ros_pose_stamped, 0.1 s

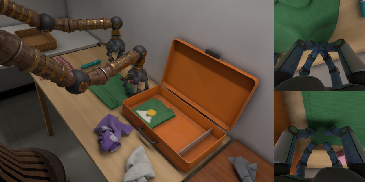R 797 -127 19, 0 0 -100, 69 72 0, 47, tips 0 -33 179, 33 0 178, 0 33 179, -33 0 178. L 825 151 87, 0 0 -100, -39 92 0, 5, tips 0 13 174, 10 2 173, 1 -11 173, -11 1 173. Base. Camera 101 -931 850, 52 59 -61, 79 -61 8
right_pose: {position: {x: 0.7970, y: -0.1265, z: 0.0192}, orientation: {x: 0.374, y: 0.927, z: 0.001, w: 0.000}}
right_gripper: {position: 0.0469}
right_thumb: {thumb_x: 0.0000, thumb_y: -0.0331, thumb_z: 0.1785}
right_index: {index_x: 0.0333, index_y: 0.0001, index_z: 0.1784}
right_middle: {middle_x: -0.0004, middle_y: 0.0334, middle_z: 0.1788}
right_ring: {ring_x: -0.0332, ring_y: 0.0000, ring_z: 0.1783}
left_pose: {position: {x: 0.8247, y: 0.1509, z: 0.0874}, orientation: {x: -0.197, y: 0.980, z: -0.001, w: 0.000}}
left_gripper: {position: 0.0047}
left_thumb: {thumb_x: 0.0000, thumb_y: 0.0132, thumb_z: 0.1742}
left_index: {index_x: 0.0103, index_y: 0.0020, index_z: 0.1727}
left_middle: {middle_x: 0.0009, middle_y: -0.0111, middle_z: 0.1729}
left_ring: {ring_x: -0.0111, ring_y: 0.0008, ring_z: 0.1732}
base: {forward: 0.0000, left: 0.0000, turn_left: 0.000}

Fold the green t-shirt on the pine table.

right_pose: {position: {x: 0.7967, y: -0.1268, z: 0.0162}, orientation: {x: 0.374, y: 0.928, z: 0.001, w: -0.001}}
right_gripper: {position: 0.0160}
right_thumb: {thumb_x: 0.0000, thumb_y: -0.0186, thumb_z: 0.1714}
right_index: {index_x: 0.0115, index_y: 0.0001, index_z: 0.1682}
right_middle: {middle_x: -0.0004, middle_y: 0.0111, middle_z: 0.1676}
right_ring: {ring_x: -0.0120, ring_y: 0.0000, ring_z: 0.1681}
left_pose: {position: {x: 0.8248, y: 0.1509, z: 0.0875}, orientation: {x: -0.197, y: 0.980, z: -0.001, w: 0.000}}
left_gripper: {position: 0.0000}
left_thumb: {thumb_x: 0.0000, thumb_y: -0.0002, thumb_z: 0.1655}
left_index: {index_x: -0.0088, index_y: -0.0002, index_z: 0.1595}
left_middle: {middle_x: -0.0002, middle_y: 0.0086, middle_z: 0.1597}
left_ring: {ring_x: 0.0092, ring_y: -0.0004, ring_z: 0.1590}
base: {forward: -0.0002, left: 0.0000, turn_left: 0.000}
